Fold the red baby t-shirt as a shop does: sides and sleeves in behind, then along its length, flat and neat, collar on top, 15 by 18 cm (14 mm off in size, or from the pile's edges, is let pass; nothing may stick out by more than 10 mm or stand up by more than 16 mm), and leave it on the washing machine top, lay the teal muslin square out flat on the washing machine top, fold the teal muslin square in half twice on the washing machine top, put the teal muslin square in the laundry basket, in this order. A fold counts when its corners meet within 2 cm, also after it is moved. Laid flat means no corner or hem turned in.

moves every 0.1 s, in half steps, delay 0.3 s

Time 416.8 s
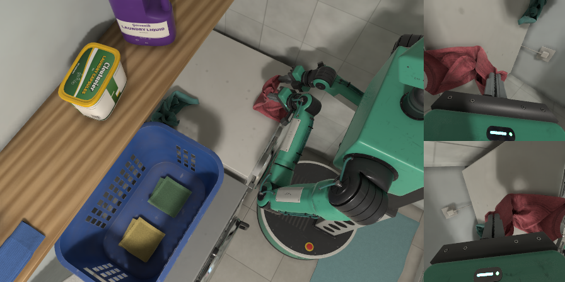C569 R570817441436566539557575466002e684807378 L558819421445564553444424533003e553805309

R519502486503500506500 L519502486501500506500
R521502486503500506500 L519504486503500506500e503502492
R521504486503500506500 L519506486503500506500e503502492
R521510486504500504500 L519510486504500504500
R521516486504500504500 L521514486504500504500
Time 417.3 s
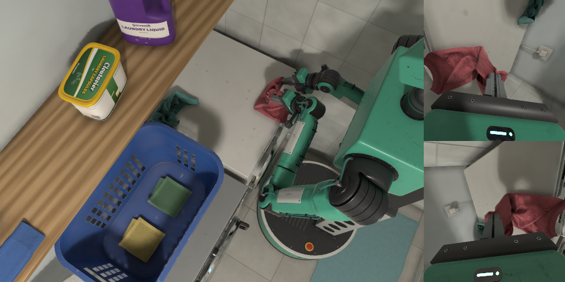C569 R574818439432562540553579468002e692803374 L562820419442561554447421532003e555806307

R519520486503500506500 L521520486503500506500
R519524486503500506500e526478478 L519524486501500506500
R519526486504500504500e524480480 L517526487502500504500
R519526488504500504500e524480482 L517526487504500504500
R519526488502500504500e521482486 L517528487504500504500
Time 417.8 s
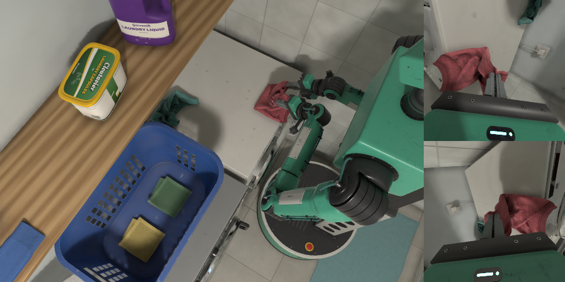C569 R579823435429557542549582471002e700797369 L568825415439556556451418530003e557808303

R517526487502500504500e517484487 L519528488502500504500
R517528487502500504500e515486487 L515526489502500504500
R515526489504500504500e513486489 L515526489504500504500
R515526489504500504500e511488491 L513526489504500504500
R513524489502500504500e509490491 L513526489
